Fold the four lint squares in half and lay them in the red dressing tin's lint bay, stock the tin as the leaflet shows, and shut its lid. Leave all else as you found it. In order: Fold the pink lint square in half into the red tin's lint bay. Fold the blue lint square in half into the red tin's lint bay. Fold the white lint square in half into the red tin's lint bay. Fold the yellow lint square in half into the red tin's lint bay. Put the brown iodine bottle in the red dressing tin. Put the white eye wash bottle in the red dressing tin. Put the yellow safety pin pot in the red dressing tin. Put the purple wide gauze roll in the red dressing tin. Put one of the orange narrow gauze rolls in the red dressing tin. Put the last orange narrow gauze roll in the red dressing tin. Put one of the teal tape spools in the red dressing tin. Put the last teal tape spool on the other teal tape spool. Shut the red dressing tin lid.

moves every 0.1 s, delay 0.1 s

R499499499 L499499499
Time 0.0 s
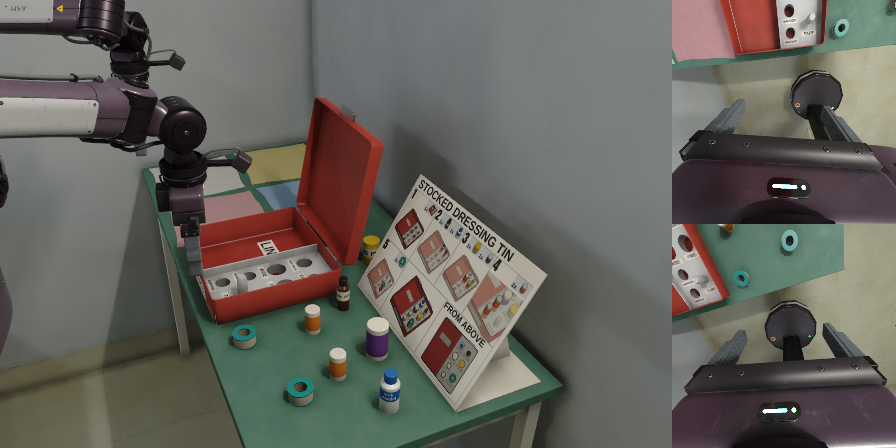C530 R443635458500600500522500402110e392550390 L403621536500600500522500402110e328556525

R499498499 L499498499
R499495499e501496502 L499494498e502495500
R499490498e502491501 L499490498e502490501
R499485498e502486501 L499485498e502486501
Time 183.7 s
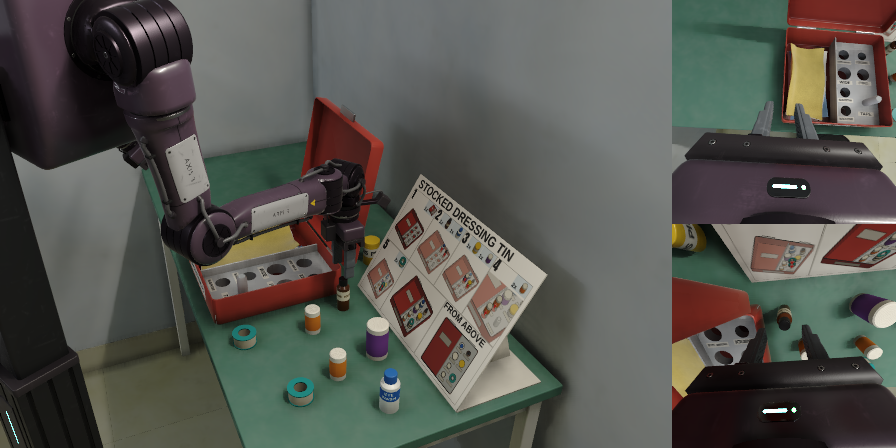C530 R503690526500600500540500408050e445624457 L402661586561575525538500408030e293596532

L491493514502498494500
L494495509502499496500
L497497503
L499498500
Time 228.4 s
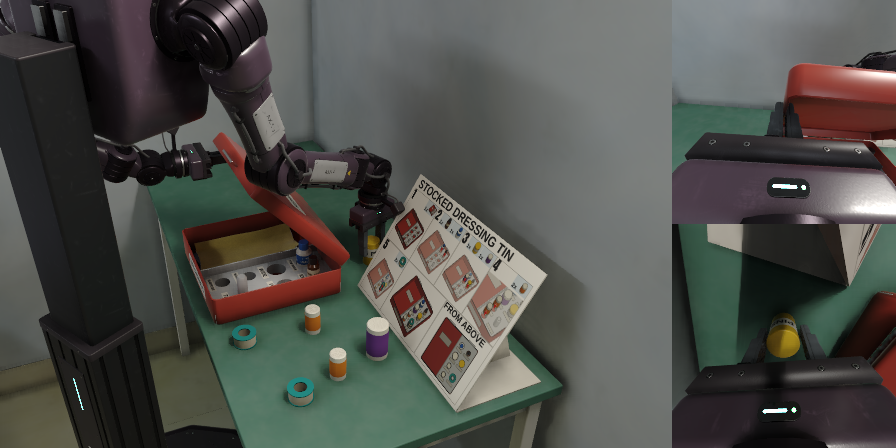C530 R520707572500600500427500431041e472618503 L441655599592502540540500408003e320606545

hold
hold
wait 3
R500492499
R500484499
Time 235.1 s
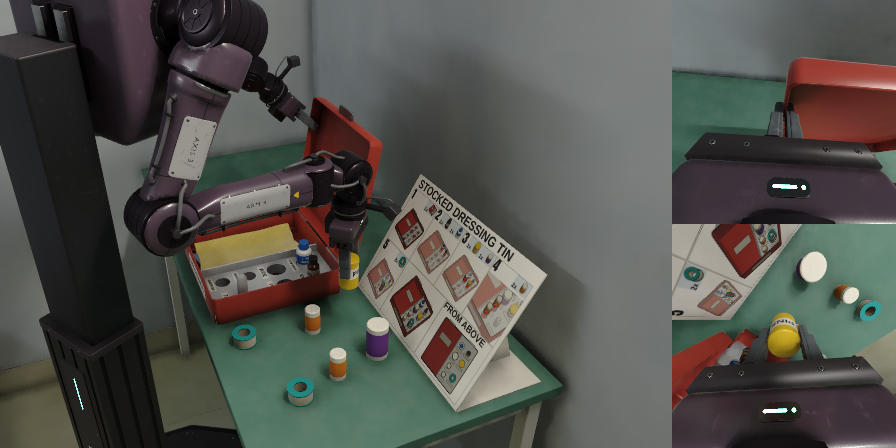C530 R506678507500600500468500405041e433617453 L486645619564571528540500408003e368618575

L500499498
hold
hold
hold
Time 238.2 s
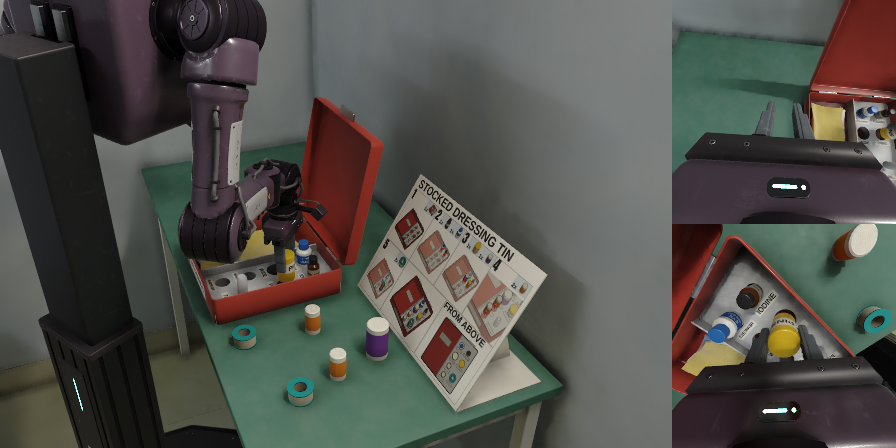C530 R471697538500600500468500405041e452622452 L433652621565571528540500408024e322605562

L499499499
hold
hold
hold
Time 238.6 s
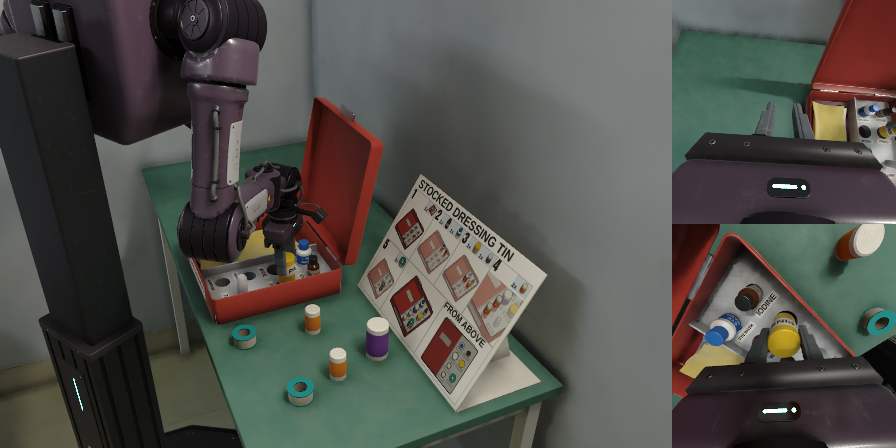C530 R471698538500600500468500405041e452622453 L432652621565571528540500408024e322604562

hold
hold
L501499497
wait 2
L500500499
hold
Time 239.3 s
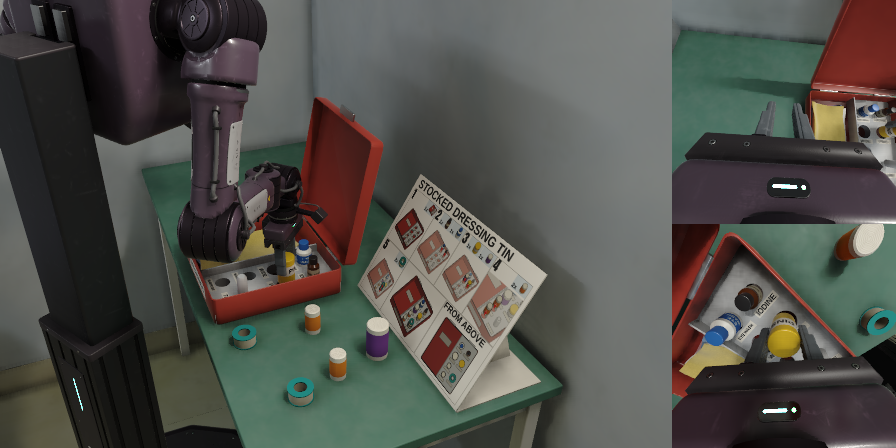C530 R471698538500600500468500405041e452622453 L432652620565571528540500408024e322605562

R499501498
R498502497
R498503497
hold
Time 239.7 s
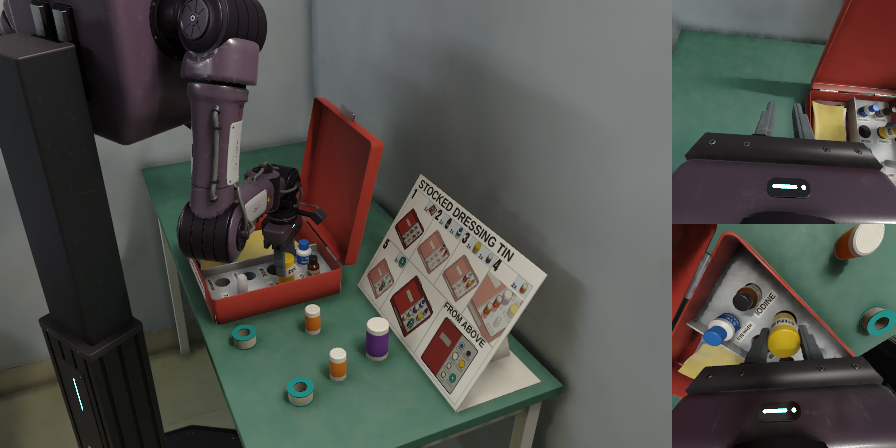C530 R470698538500600500468500405041e452622452 L432653621565571528540500408024e322605562

R500502498
R500502499
R500502499
R500501499
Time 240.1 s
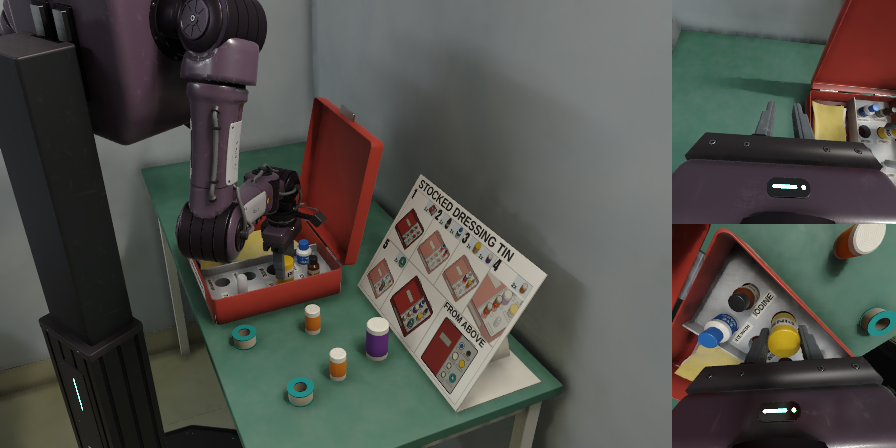C530 R470700538500600500468500405041e452622452 L432653621565571528540500408024e322605562

R500502499
R500502499
R501501499
hold
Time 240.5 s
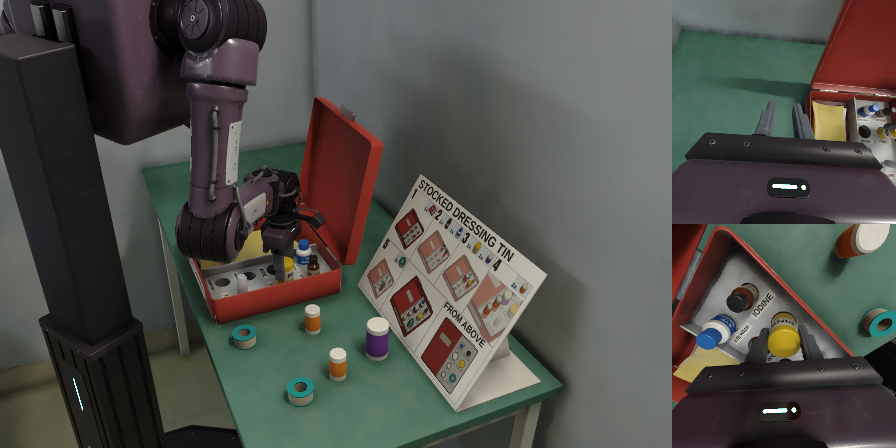C530 R470701538500600500468500405041e451622453 L432653621565571528540500408024e322605562

R500500499
hold
hold
R500503499
R500506499
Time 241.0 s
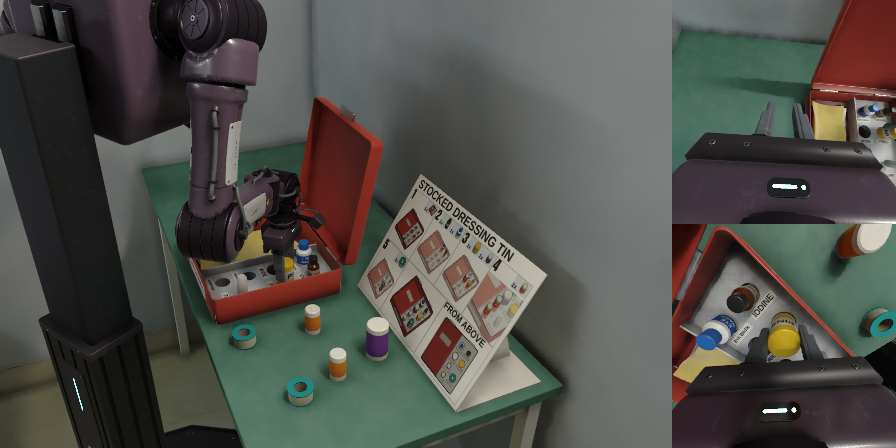C530 R470701538500600500468500405041e451622453 L432653621565571528540500408024e322605562

R500506498
R501506498
R500507498
R500506499e501501501
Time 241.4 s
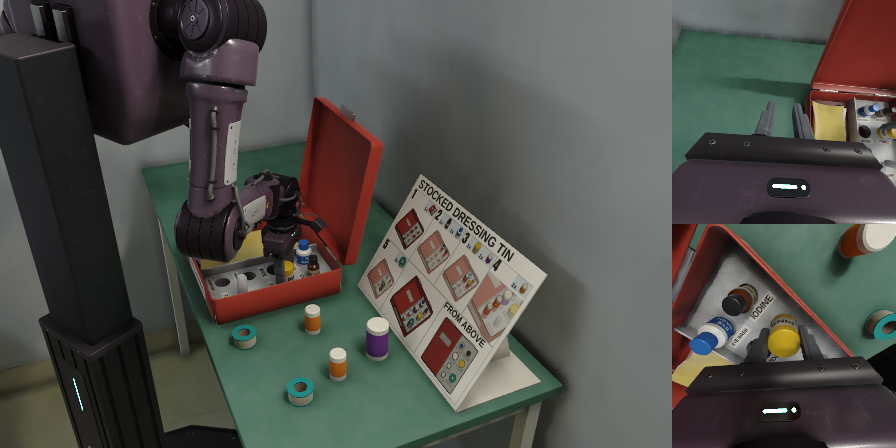C530 R470704538500600500468500405041e451622454 L432653621565571528540500408024e322605562

R500504499e502501501
R501503499e500500501
Re500500501
hold
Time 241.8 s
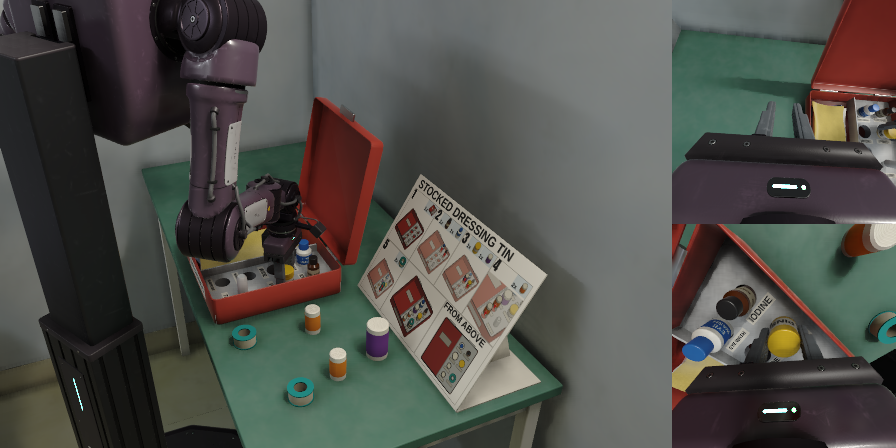C530 R470706538500600500468500405041e451622454 L432653621565571528540500408024e322605562

hold
R500499499500500500510
R500499499500500500507
hold
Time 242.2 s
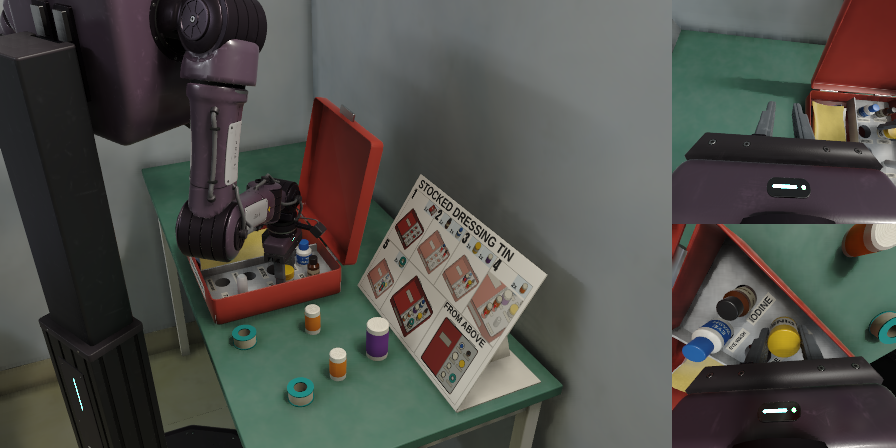C530 R470706538500600500468500405045e451622454 L432653621565571528540500408024e322605562

hold
R500500498
hold
hold
hold
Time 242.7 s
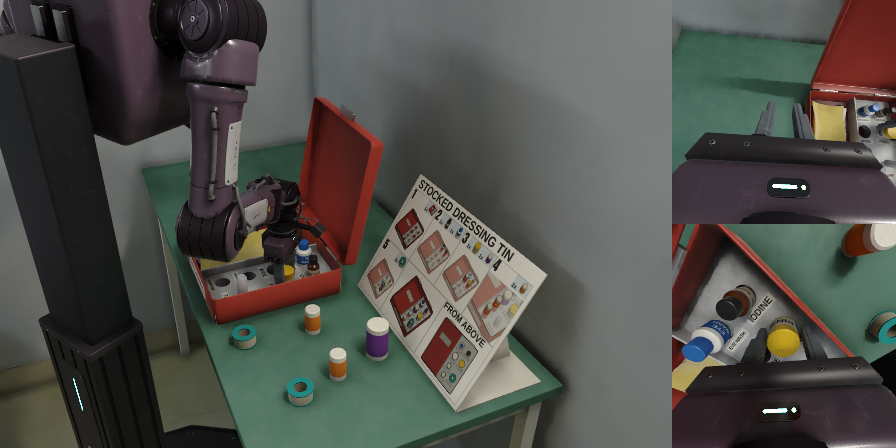C530 R470706538500600500468500405048e451622454 L432653621565571528540500408024e322605562

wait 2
R500494499
R500487499
R500480499
R500475499500500500514
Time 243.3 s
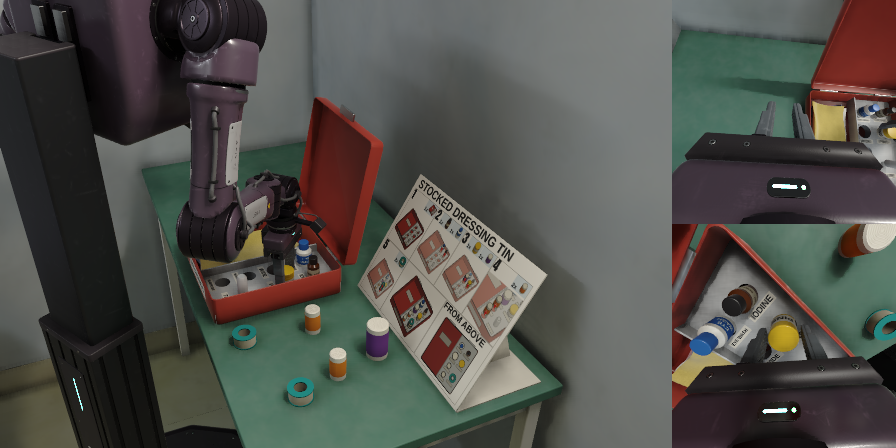C530 R470701538500600500468500405048e452622452 L432653621565571528540500408024e322605562

R500473499
R501474498
R506478493500499500500
R512483487500498500500
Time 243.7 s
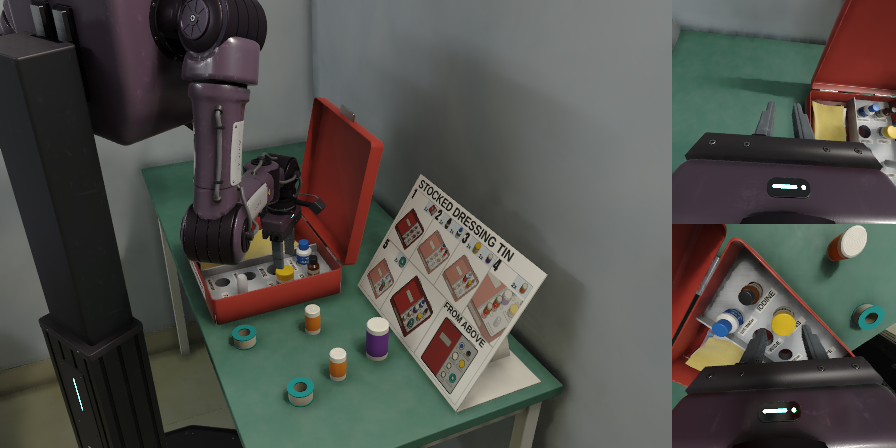C530 R471690537501600500469500405062e454621449 L432653621565571528540500408024e322605562

R516489483500497500500
R517494481500497500500
R518496480500497501500
R518496481500496500500
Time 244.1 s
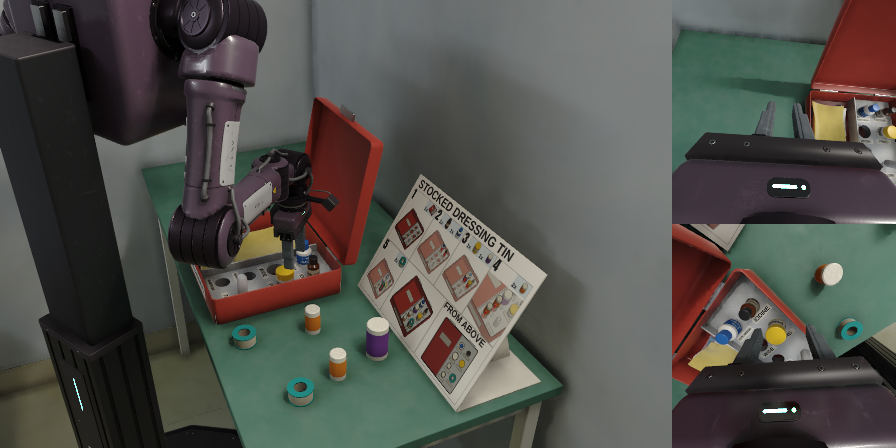C530 R479686529500600500473500404062e448618445 L432653620565571528540500408024e322605562

R516497483500497500500
R514497485500497500500
R510498488
R507498491
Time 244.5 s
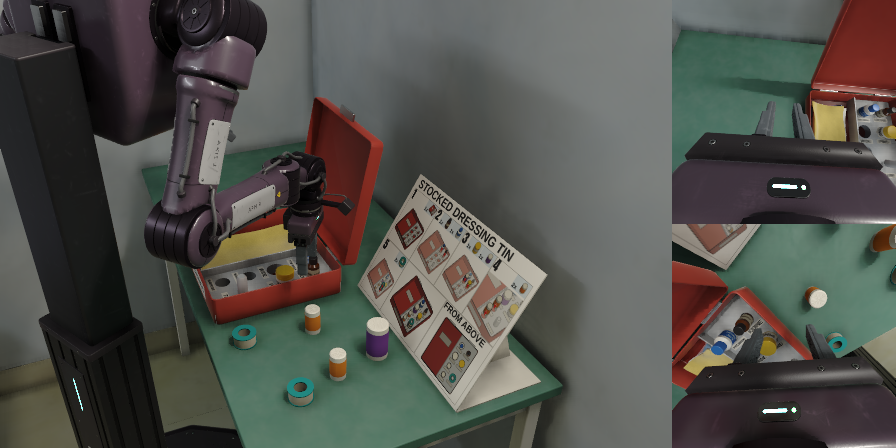C530 R485685523500600500478500403062e443617443 L432653621565571528540500408024e322605562

R504499495500499500500
hold
hold
hold
hold
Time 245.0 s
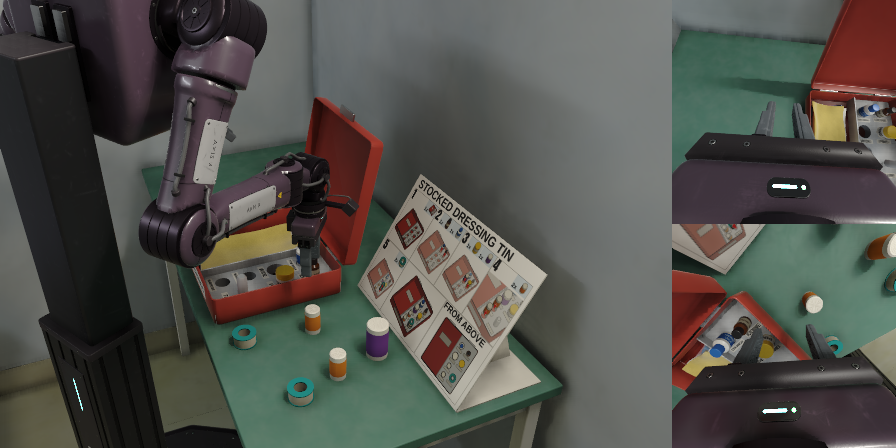C530 R486685522500600500478500402062e442617444 L432653621565571528540500408024e322605562

R501500500 B499501499
R503500501 B498501498
R503499502 B497502497
R503499502 B496503497
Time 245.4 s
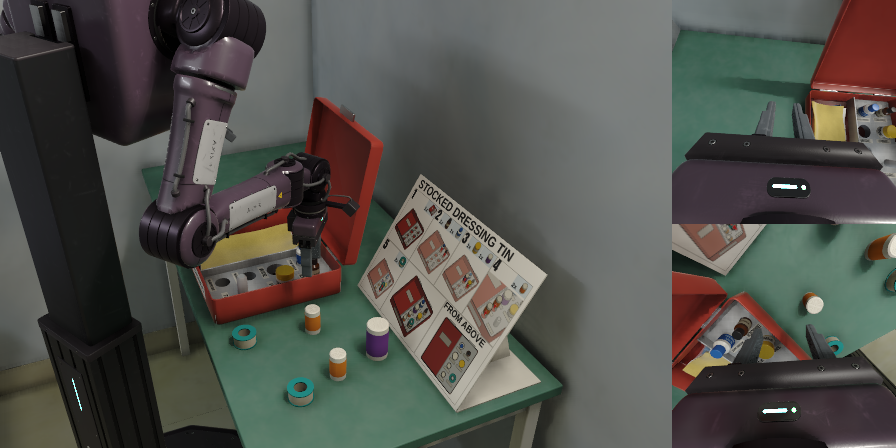C530 R486685522500600500478500402062e441617444 L432653620565571528540500408024e321605562

R504500503500499500500 B495504496
R506500505 B494504495
R507499506500499500500 B493505494
R507499505500498500500 B492506493
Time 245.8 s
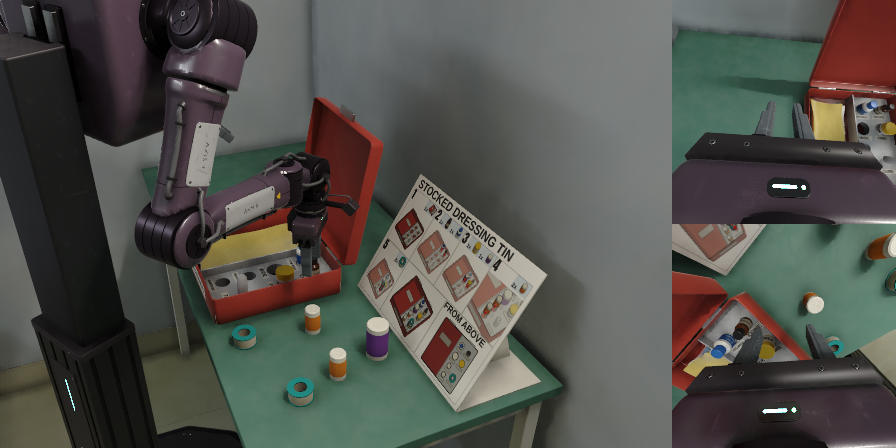C530 R486685522500600500478500403062e439619446 L431653619565571527538500408024e319605562

R508500506 B491506493
R509500507501498500500 B490506492
R510499508 B490507491
R511499508500498499500 B490508491
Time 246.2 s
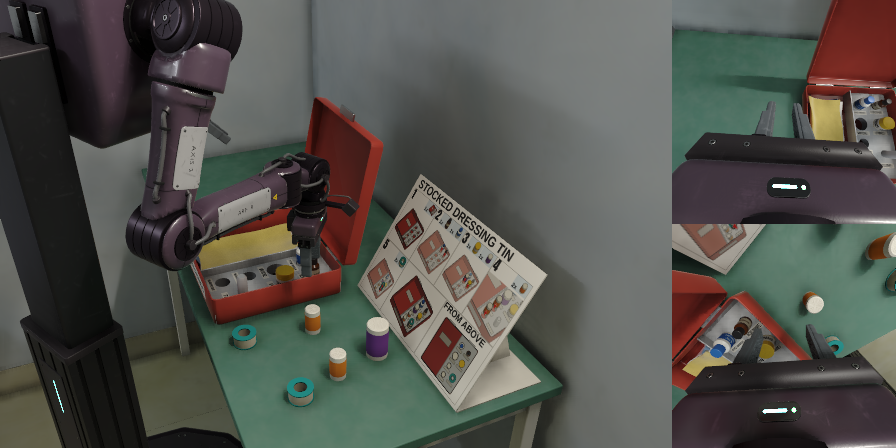C530 R486685522500600500478500402062e434621448 L429653616566571525536500407024e316605563

R511500509 B489508491
R511500510500498500500 B488508490
R512499510500498500500 B487509489
R512499510500498500500 B487509489
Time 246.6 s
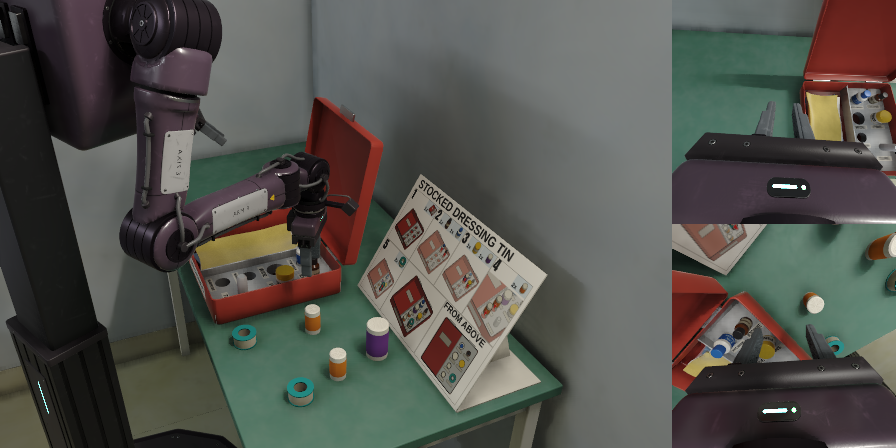C530 R486685522500600500478500402062e431623450 L427653614566571523533500406024e312605563

R512500510500497500500 B487509489
R513500511 B487509489
R514500511501498500500 B487510488
R513499511501497500500 B487510488
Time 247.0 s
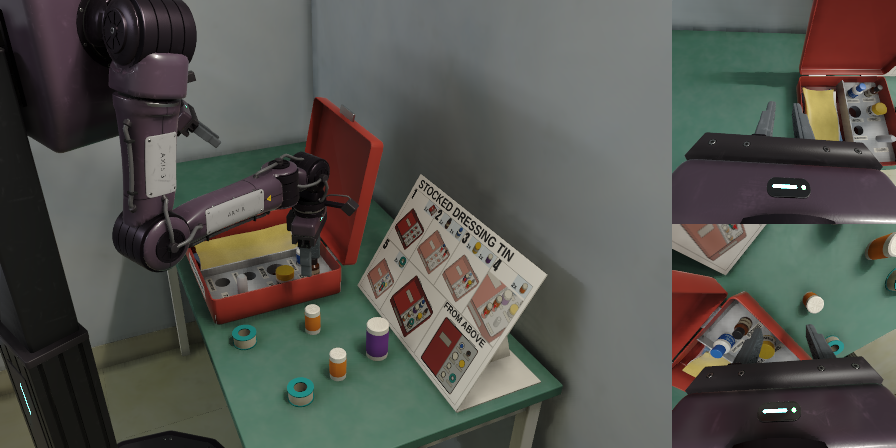C530 R486685522500600500478500402062e427624453 L424653611567571521530500404024e308605565

R513499511500498500500 B486510489
R513499510500498500500 B486509489
R512499509500497500500 B487509489
R512500510 B487509489
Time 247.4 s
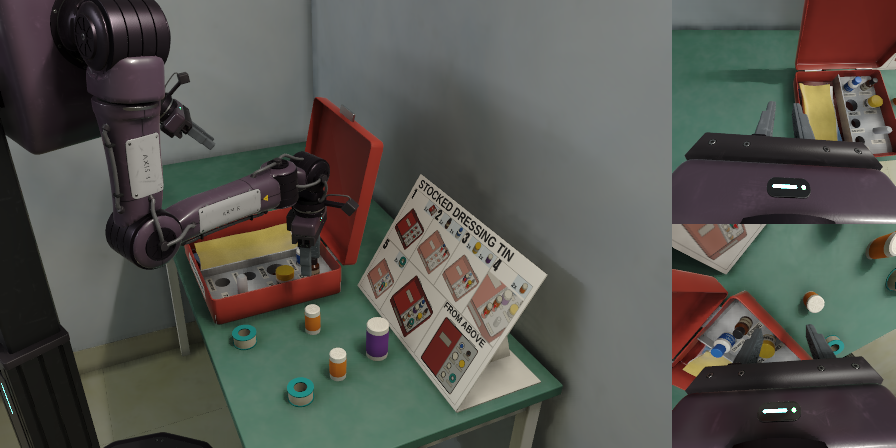C530 R485685522500600500479500402062e424625456 L421653608568571518526500404024e303605566

R513500510500498500500 B487509489
R512499510 B488509489
R511499509501498500500 B489508490
R511500509501498500500 B489508491
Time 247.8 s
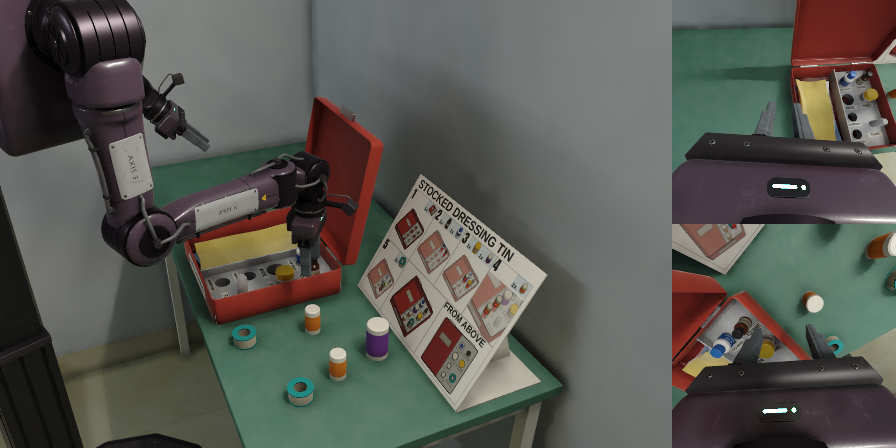C530 R486685522500600500478500402062e421625459 L418653605569571516523500403024e299605567

R510500508500498499500 B489508491
R509499507500498499500 B490507491
R508499507 B491506492
R509499506500499500500 B492506493
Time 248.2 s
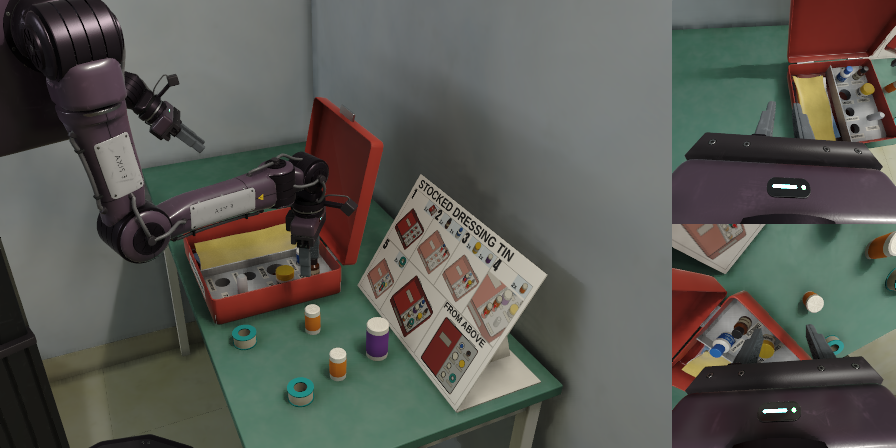C530 R485685522500600500478500402062e419625460 L416653603569571514520500402024e296605568

R508500505500498500500 B492505494
R506500505 B493505494
R505499504501499500500 B494504495
R504499502 B496503496
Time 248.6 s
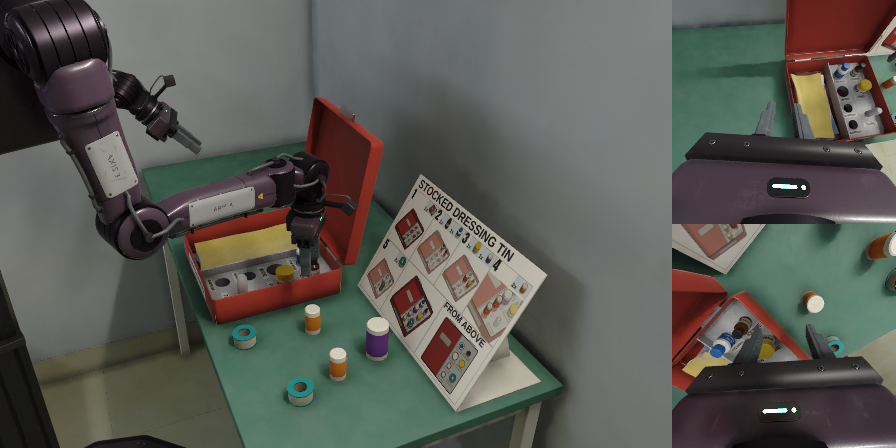C530 R485685522500600500478500402062e418624461 L414653602569571513519500402024e293605569

R503499502 B496503497
R503500501 B497502498
R501500500 B498501498
R501499499
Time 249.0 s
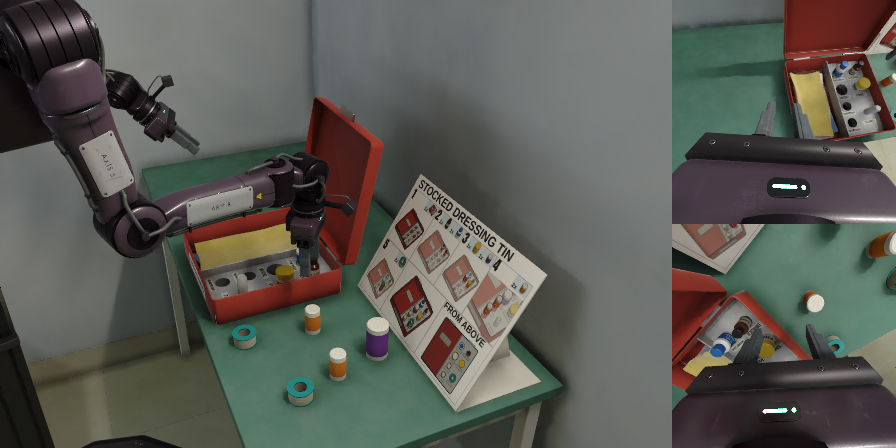C530 R485685522500600500478500402062e417624462 L414653601569571513518500402024e293605569

hold
R500500499
hold
hold
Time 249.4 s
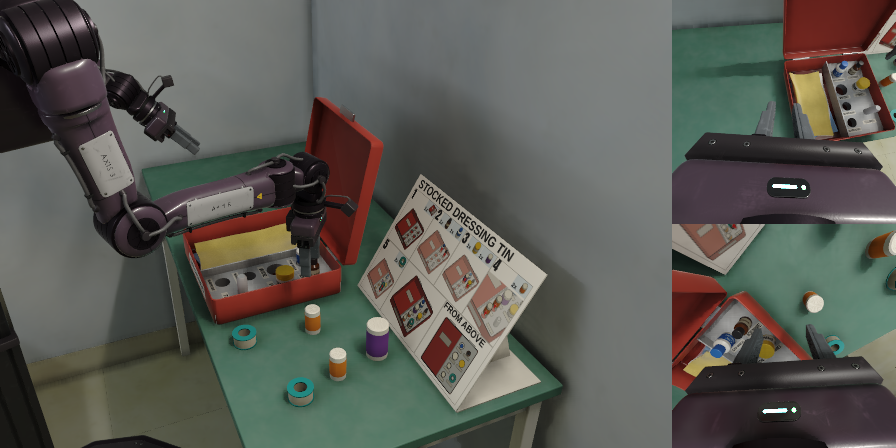C530 R485685522500600500478500403062e417624462 L414653601569571512518500402024e292605569

R504499494
R509499489500499500500
R515499483500498500500
R520499479500498500500
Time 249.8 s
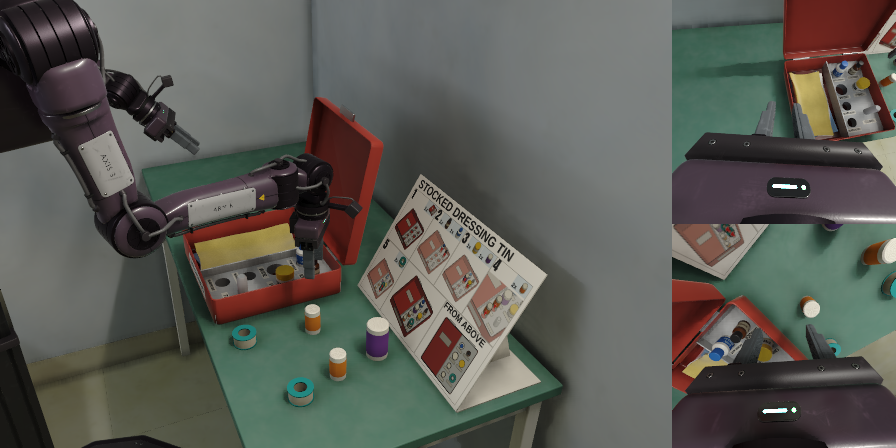C530 R489685518500600500479500402062e418624462 L414653601569571512518500402024e292605569

R522498478500498500500
R521498478
R521499478500498500500
R521499478500498500500
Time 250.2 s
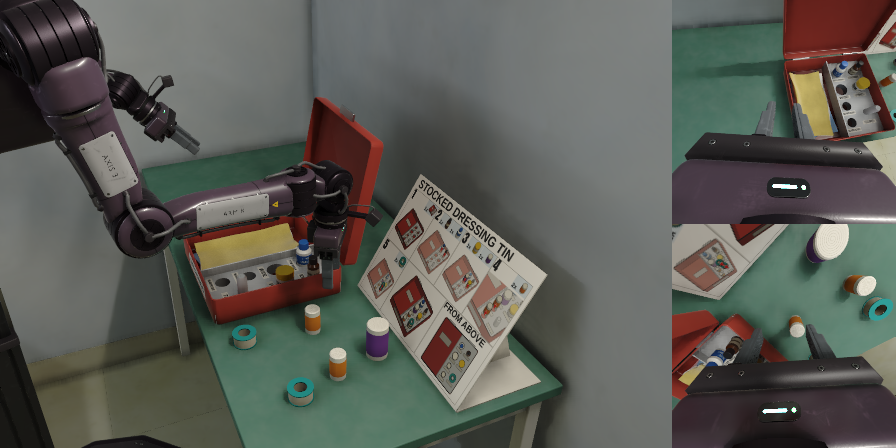C530 R499685509500600500482500402062e422623461 L414653601569571512518500402024e292605569

R520498478500498500500
R520498478500498500500
R521498478500498500500
R521499478500498499500
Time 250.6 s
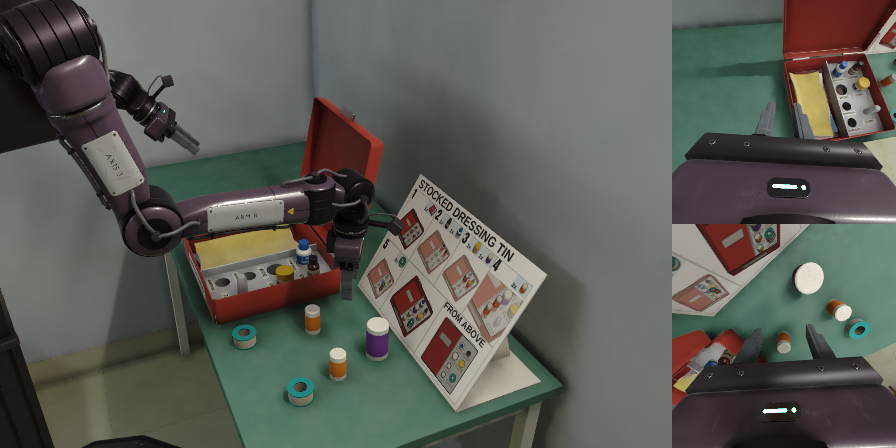C530 R508684499500600500485500401062e427622461 L414653601569571513518500402024e292605569

R521499478
R520498479500498500500
R517499482
R514502485500499500500
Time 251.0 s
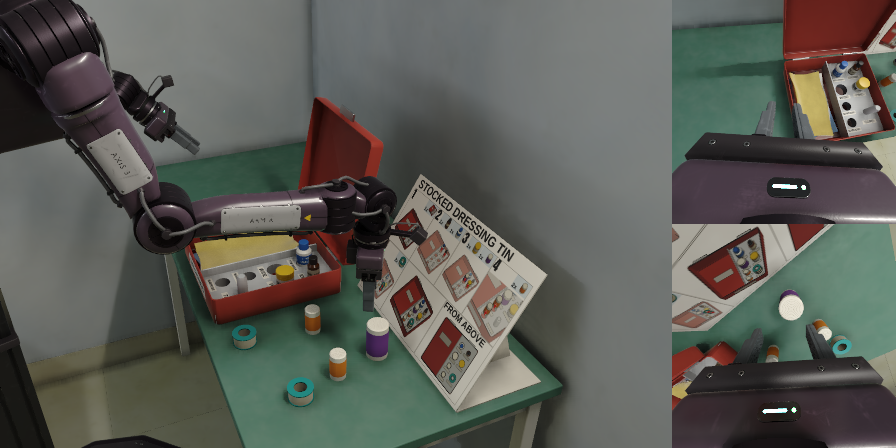C530 R517684490500600500488500401062e432620460 L414653601569571513518500402024e292605569

R508505491
R502507496
R499505498
R499501499
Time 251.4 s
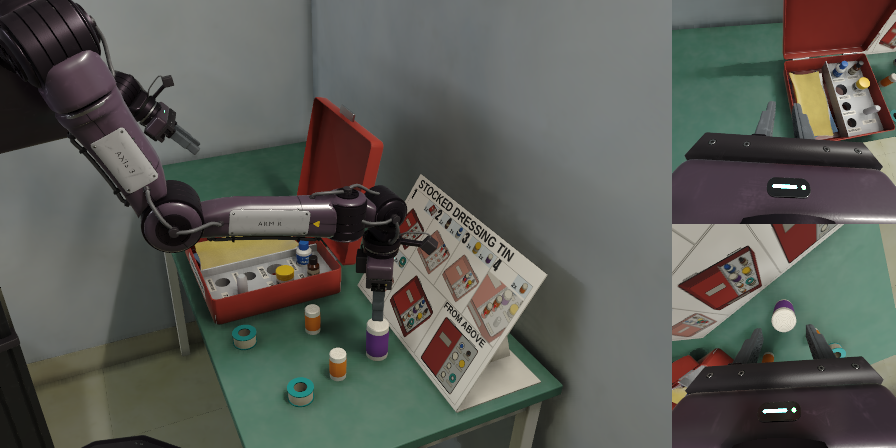C530 R520687488500600500488500401062e434619459 L414653601569571513518500402024e292605569

hold
hold
R500504499
R500509499
R500515499
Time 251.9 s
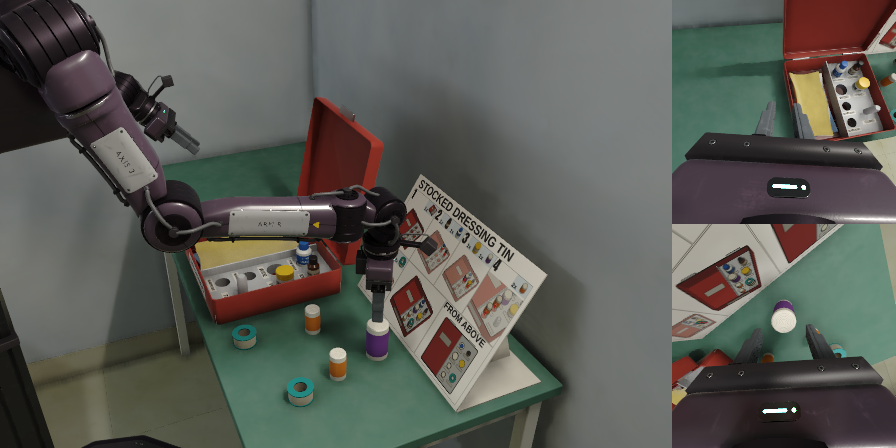C530 R520688488500600500488500401062e435619459 L414653601569571513518500402024e292605569

R499519499
R499521499
R499521499
R499518499
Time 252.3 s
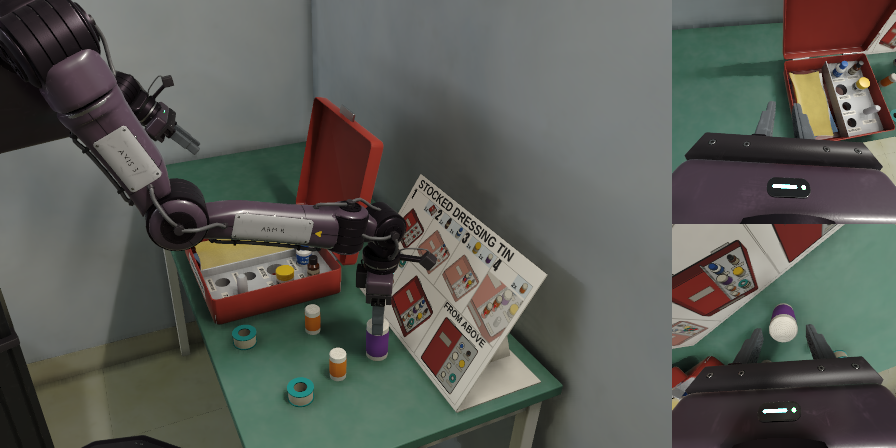C530 R520697488500600500488500401062e438618460 L414653601569571513518500402024e292605569

R499515499
R499511499
R500507500
R500503500
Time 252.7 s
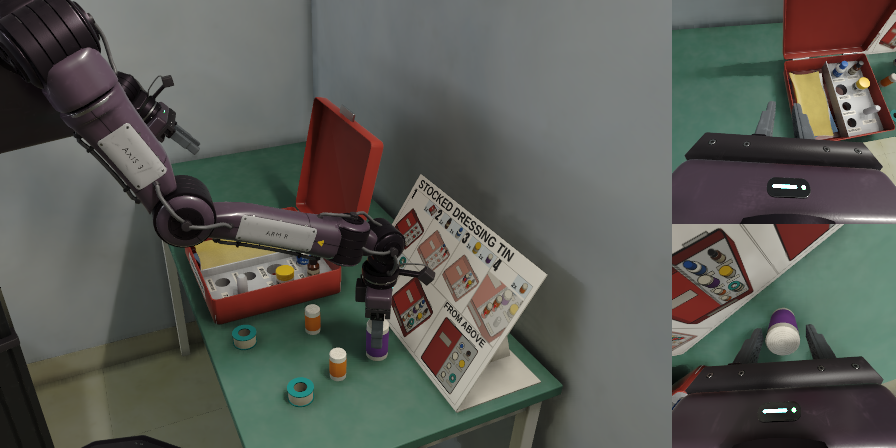C530 R520704488500600500488500401062e440617460 L414653601569571513518500402024e292604569

hold
hold
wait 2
R498499500
hold
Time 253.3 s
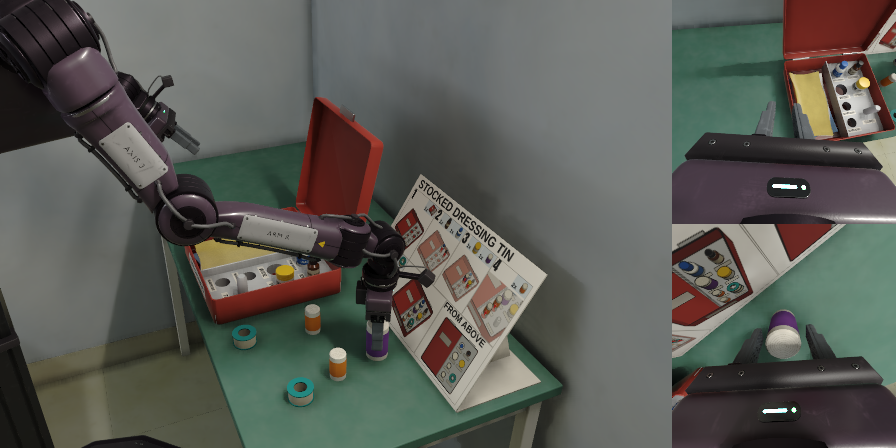C530 R520704488500600500488500401062e440617460 L414653601569571513518500402024e292604569

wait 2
R499499499500500500460
R499499499500500500460
R499499499500500500460
hold
R499499500500500500460
